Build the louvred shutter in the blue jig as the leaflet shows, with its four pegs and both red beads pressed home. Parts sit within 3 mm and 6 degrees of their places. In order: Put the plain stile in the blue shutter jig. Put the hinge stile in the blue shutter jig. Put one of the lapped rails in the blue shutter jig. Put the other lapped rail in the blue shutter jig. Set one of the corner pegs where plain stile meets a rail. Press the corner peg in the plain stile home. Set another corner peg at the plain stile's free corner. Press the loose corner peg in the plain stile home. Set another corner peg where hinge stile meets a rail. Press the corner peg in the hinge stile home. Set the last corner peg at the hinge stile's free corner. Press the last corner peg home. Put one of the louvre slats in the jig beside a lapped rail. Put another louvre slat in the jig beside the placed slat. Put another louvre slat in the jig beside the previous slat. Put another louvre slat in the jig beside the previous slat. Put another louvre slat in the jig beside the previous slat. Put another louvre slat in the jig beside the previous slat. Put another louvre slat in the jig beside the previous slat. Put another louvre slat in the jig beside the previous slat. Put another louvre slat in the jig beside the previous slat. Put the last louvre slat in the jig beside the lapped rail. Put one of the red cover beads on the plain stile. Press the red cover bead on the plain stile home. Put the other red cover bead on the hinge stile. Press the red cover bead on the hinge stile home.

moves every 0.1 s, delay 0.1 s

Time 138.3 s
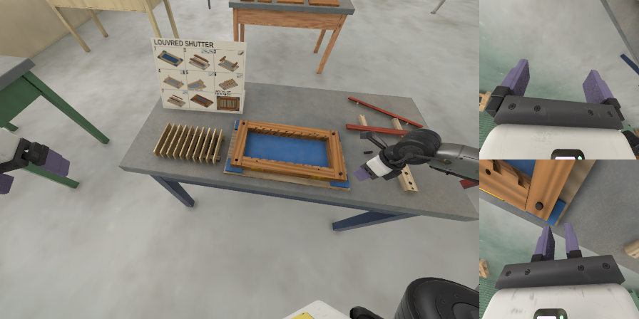C559 R608630309484599503586512550021e655554243 L393577286500600500594500535094e367543209 E479560

R516498493501496504500
R508499497
hold
R500500500500500500500
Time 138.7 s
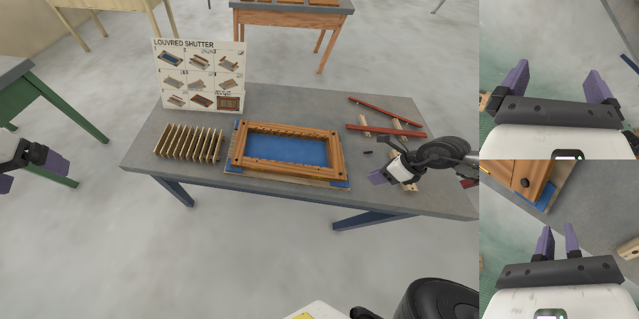C559 R616629306477597503581517556021e656550236 L393577286500600500594500535094e367543209 E479560

hold
B501499501
B503498509
B507496525
B511494543
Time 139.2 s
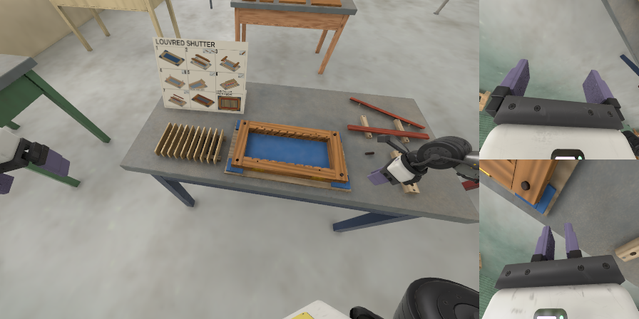C559 R616629306477597503581517556021e656550234 L393577286500600500594500535094e367543210 E479560

B515491557
B517489566
B517487568
B515487565
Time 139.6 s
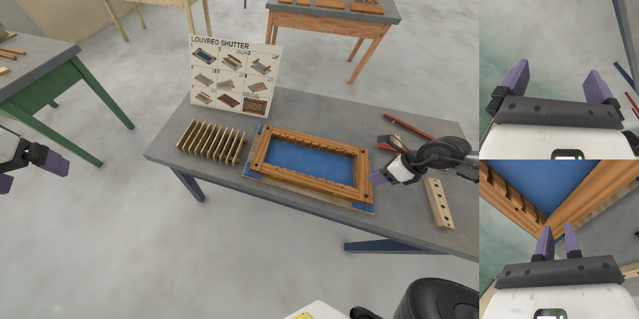C559 R616629306477597503581517556021e656550231 L393577286500600500594500535094e367543212 E479560

R501500499 B513489557
B510491543
B505494526
hold
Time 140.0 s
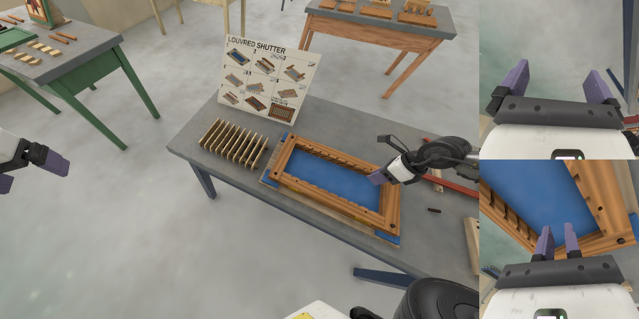C559 R616629306477597503581518556021e656550234 L393577286500600500594500535094e367543210 E479560

hold
hold
hold
hold
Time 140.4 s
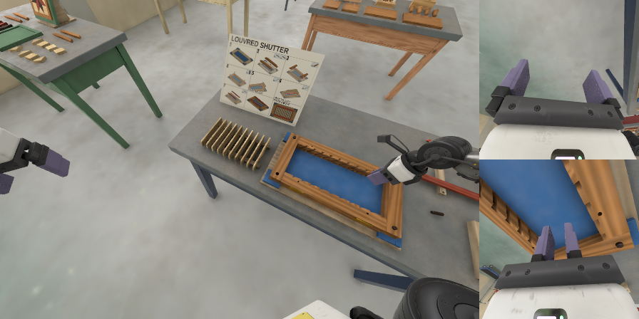C559 R616629306477597503581517556021e656550236 L393577286500600500594500535094e367543209 E479560

hold
hold
hold
E495500
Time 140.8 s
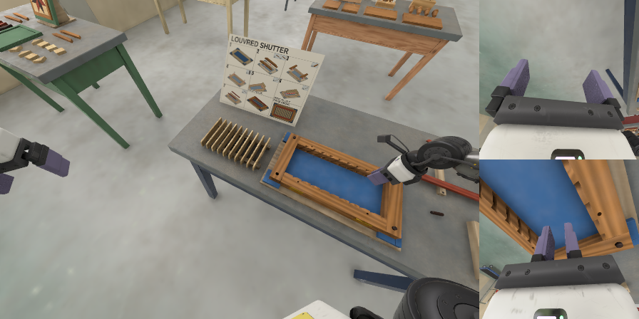C559 R616629306477597503581517556021e656550236 L393577286500600500594500535094e367543209 E479560

E478500
E458500
E449500
E459500
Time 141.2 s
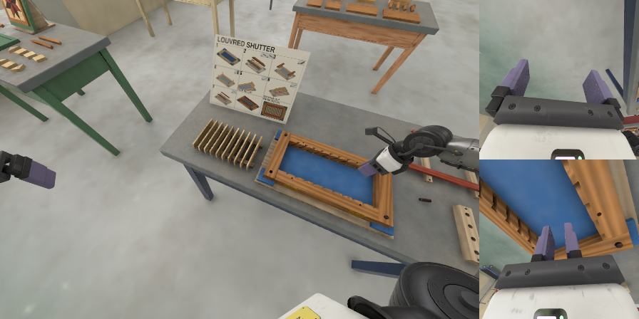C559 R608629317477597501575517564021e655550251 L388577275500600500590500544094e370543196 E473560

hold
hold
hold
hold
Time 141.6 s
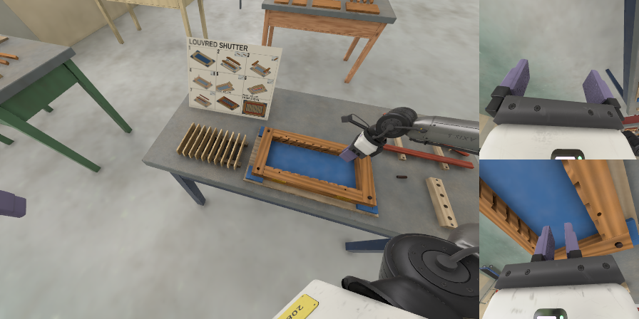C559 R598629329477597498568517572021e652550268 L385577262500600500584500554094e375543182 E467560

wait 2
R506501499
R514502498500499501500
R527503495501496504500
R536503493502494507500
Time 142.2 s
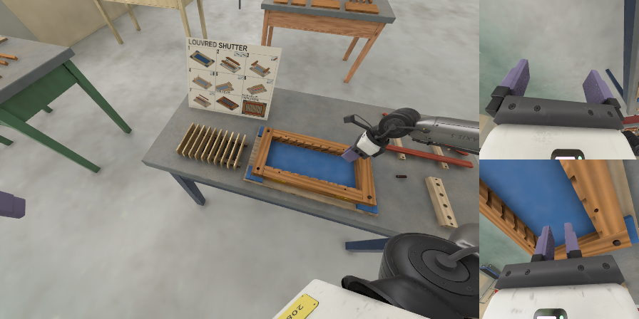C559 R602630328475597498566518573021e652550267 L385577262500600500584500554094e375543182 E467560

R539503493502491511500
R538503493503489513500
R537502494504488513500
R537501493505488513500e506516481
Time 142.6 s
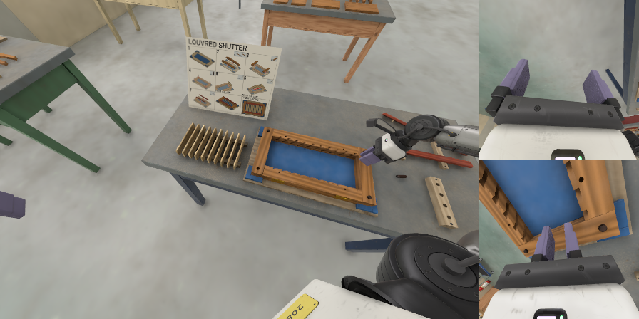C559 R618631325460592498552525582021e654550258 L385577262500600500584500554094e375543182 E467560

R537501493505489514500e506521483
R537501493505489514500
R537501494506489513500
R537500494507489513500
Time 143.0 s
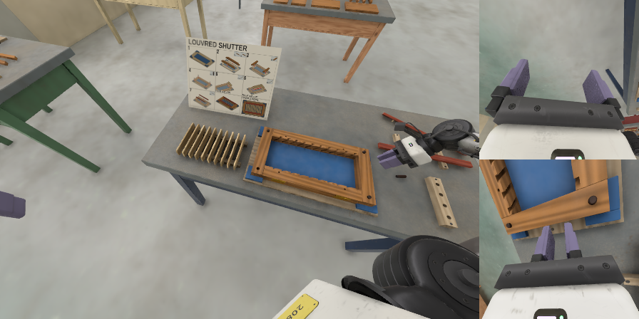C559 R634631322443582496533527590021e657557250 L385577262500600500584500554094e375543182 E467560

R537500494507490514500
R537500493507490514500
R537501494508491513500
R537502494508492513500
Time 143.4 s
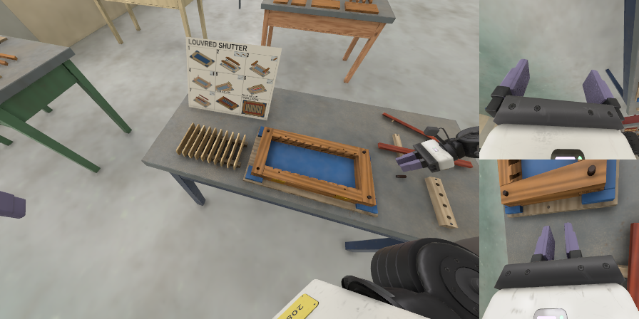C559 R650631319428570495515521597021e657565251 L385577262500600500584500554094e375543182 E467560

R536506494507493511500
R533510494506495508500
R522512496504497505500
R511512498
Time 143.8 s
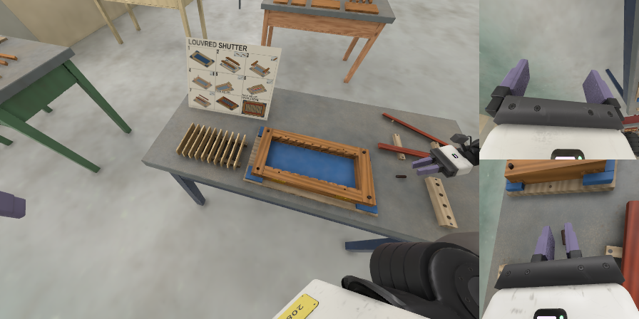C559 R664634317419559496504513599021e656574258 L385577262500600500584500554094e375543182 E467560

R504509499
hold
hold
hold
hold
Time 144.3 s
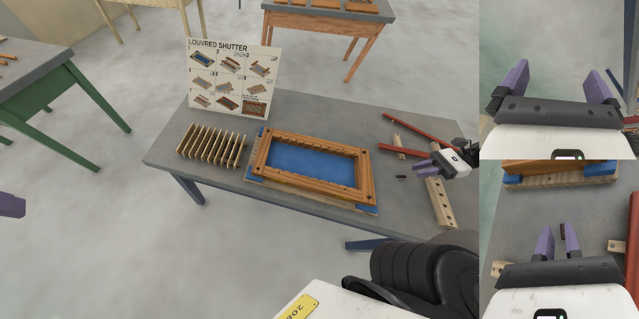C559 R666637316419558495503512599021e655577261 L385577262500600500584500554094e375543182 E467560

hold
hold
R500501499
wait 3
R497505500
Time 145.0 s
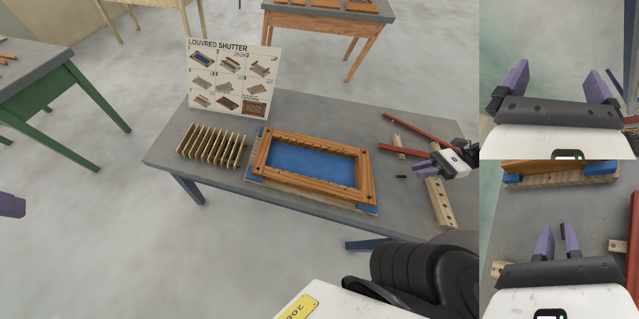C559 R666637316419558495503512599021e655577261 L385577262500600500584500554094e375543182 E467560

R495510500
R493514500500499500500
R494515501
R496514501
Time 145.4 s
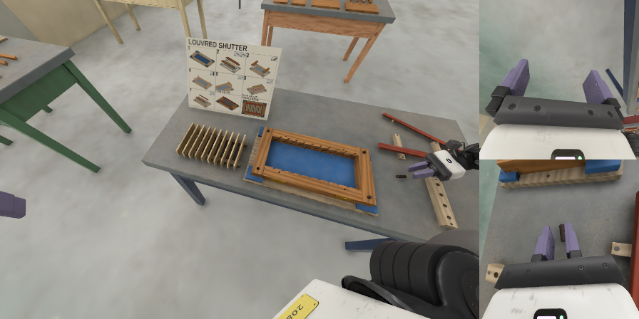C559 R664641316419558495502512599021e655578261 L385577262500600500584500554094e375543182 E467560

R498511500
R499507500
hold
hold
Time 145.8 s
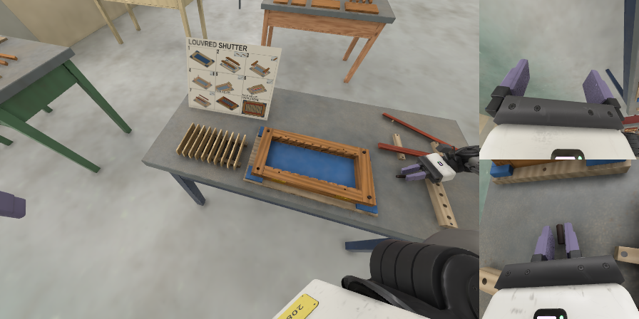C559 R663645316419558495502512599021e654581263 L385577262500600500584500554094e375543182 E467560

R500500500500500500488
R500500500
hold
hold
hold
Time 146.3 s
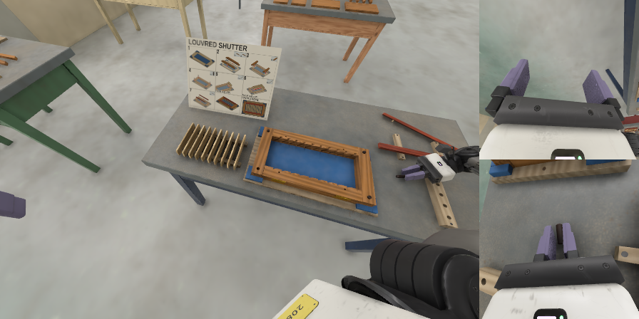C559 R663646316419558495502512599012e654581263 L385577262500600500584500554094e375543182 E467560

R500500500500500500496
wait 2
R500493500
R498484500
R492475500498501499500e506485485
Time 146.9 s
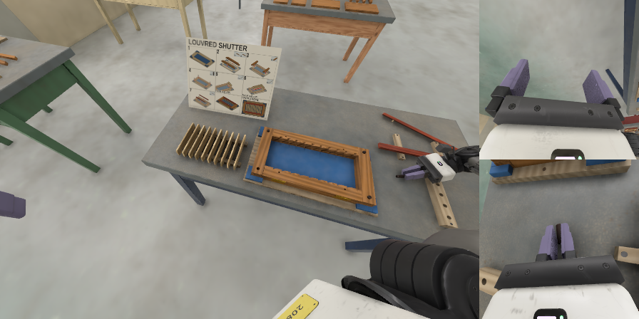C559 R663645316419558495502512599011e655580262 L385577262500600500584500554094e375543182 E467560

R482470501496501499500e505481477
R466471502492503497500
R451477502488505495500
R442485503482508492500
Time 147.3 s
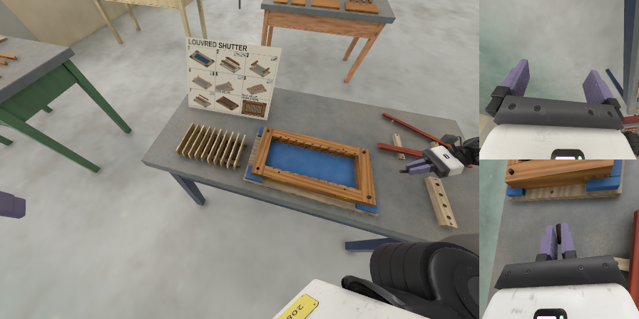C559 R655633317421560493505518598011e657572254 L385577262500600500584500554094e375543182 E467560

R439490502477510490500
R437494502475512488500
R437497503474513487500e496481515
R437499503475514485500
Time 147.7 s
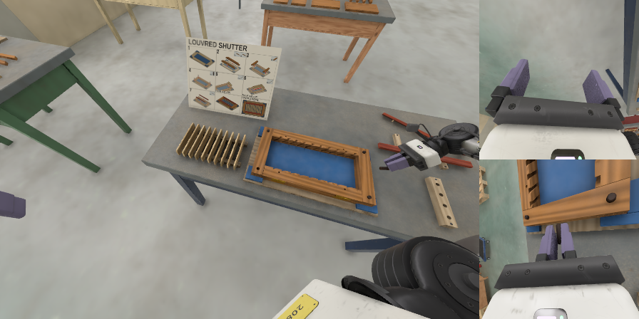C559 R630628318428568484522544587011e657560253 L385577262500600500584500554094e375543182 E467560

R437499502476514484500
R437499502477515483500
R438498502477515483500
R438498502478516482500
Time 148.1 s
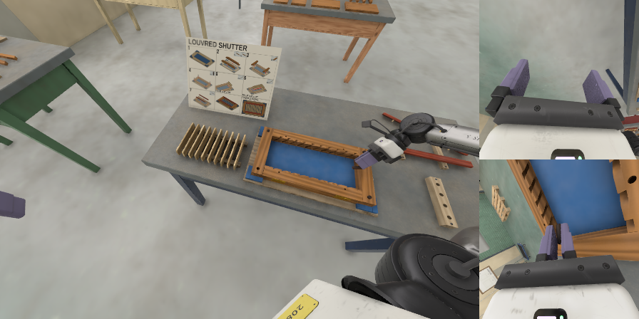C559 R604628319440575472550562560011e654554264 L385577262500600500584500554094e375543182 E467560

R437498502480516481500e487514540
R437498503481517480500e484523543
R438498503482517479500
R439498503483517478500
